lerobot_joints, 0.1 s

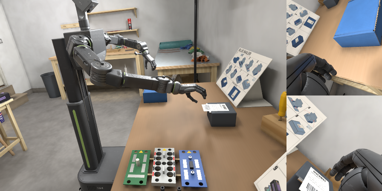R joints 58 50 -76 69 -13 -20 94, 713 -365 984, 59 -3 -81, 81 -3 59, 32, tips 13 17 104, 17 63 105, 4 62 105, -11 62 103, -23 64 92. L joints 40 81 -56 122 76 -47 0, 424 282 993, -6 4 -100, -77 64 7, 60, tips 13 -3 105, 18 -76 106, 3 -76 105, -11 -76 102, -22 -74 92. Torso joints 814. Base. Camera 552 -1204 1360, -13 92 -38, 99 10 -10
{"right_j1.pos": 58.0, "right_j2.pos": 50.4, "right_j3.pos": -75.7, "right_j4.pos": 68.8, "right_j5.pos": -12.8, "right_j6.pos": -20.0, "right_j7.pos": 93.7, "right_grip.pos": 40, "right_thumb_x.pos": 12.9, "right_thumb_y.pos": 17.4, "right_thumb_z.pos": 104.4, "right_index_x.pos": 17.5, "right_index_y.pos": 62.6, "right_index_z.pos": 104.9, "right_middle_x.pos": 3.8, "right_middle_y.pos": 62.2, "right_middle_z.pos": 104.7, "right_ring_x.pos": -10.5, "right_ring_y.pos": 62.0, "right_ring_z.pos": 102.6, "right_little_x.pos": -23.0, "right_little_y.pos": 64.3, "right_little_z.pos": 91.7, "left_j1.pos": 40.0, "left_j2.pos": 81.2, "left_j3.pos": -55.9, "left_j4.pos": 122.4, "left_j5.pos": 75.9, "left_j6.pos": -47.5, "left_j7.pos": 0.4, "left_grip.pos": 74, "left_thumb_x.pos": 12.6, "left_thumb_y.pos": -3.2, "left_thumb_z.pos": 104.6, "left_index_x.pos": 17.7, "left_index_y.pos": -75.7, "left_index_z.pos": 105.7, "left_middle_x.pos": 3.4, "left_middle_y.pos": -75.8, "left_middle_z.pos": 105.4, "left_ring_x.pos": -10.7, "left_ring_y.pos": -76.0, "left_ring_z.pos": 102.5, "left_little_x.pos": -22.3, "left_little_y.pos": -74.1, "left_little_z.pos": 91.9, "t1.pos": 814.1, "forward.pos": 0.0, "left.pos": 0.0, "turn_left.pos": 0.0}

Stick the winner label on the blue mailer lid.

{"right_j1.pos": 44.1, "right_j2.pos": 41.9, "right_j3.pos": -54.1, "right_j4.pos": 59.3, "right_j5.pos": -41.8, "right_j6.pos": -13.9, "right_j7.pos": 105.8, "right_grip.pos": 34, "right_thumb_x.pos": 12.9, "right_thumb_y.pos": 23.4, "right_thumb_z.pos": 103.4, "right_index_x.pos": 17.5, "right_index_y.pos": 59.6, "right_index_z.pos": 104.9, "right_middle_x.pos": 3.8, "right_middle_y.pos": 61.7, "right_middle_z.pos": 104.7, "right_ring_x.pos": -10.5, "right_ring_y.pos": 59.0, "right_ring_z.pos": 102.6, "right_little_x.pos": -23.0, "right_little_y.pos": 61.3, "right_little_z.pos": 91.7, "left_j1.pos": 40.0, "left_j2.pos": 81.2, "left_j3.pos": -55.9, "left_j4.pos": 122.4, "left_j5.pos": 75.9, "left_j6.pos": -47.5, "left_j7.pos": 0.4, "left_grip.pos": 74, "left_thumb_x.pos": 12.7, "left_thumb_y.pos": -3.1, "left_thumb_z.pos": 104.6, "left_index_x.pos": 17.7, "left_index_y.pos": -75.3, "left_index_z.pos": 105.7, "left_middle_x.pos": 3.4, "left_middle_y.pos": -75.2, "left_middle_z.pos": 105.4, "left_ring_x.pos": -10.7, "left_ring_y.pos": -75.6, "left_ring_z.pos": 102.5, "left_little_x.pos": -23.1, "left_little_y.pos": -77.2, "left_little_z.pos": 90.4, "t1.pos": 814.1, "forward.pos": 0.0, "left.pos": 0.1, "turn_left.pos": 0.0}
